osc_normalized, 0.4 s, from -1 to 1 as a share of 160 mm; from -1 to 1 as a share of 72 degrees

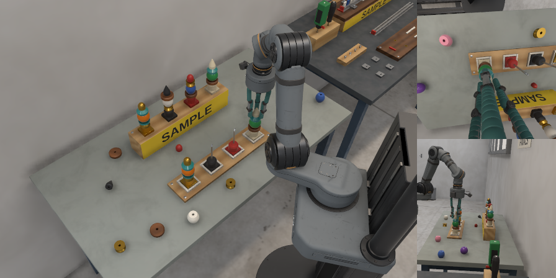R 329 -315 995, 0 0 -100, -5 100 0, 32. Base. Camera 276 707 2027, 14 -63 -76, -98 -22 0

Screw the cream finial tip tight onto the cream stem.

[-0.002, 0.002, -0.001, 0.000, 0.001, -0.237, 0.80, 0.000, 0.000, 0.000]
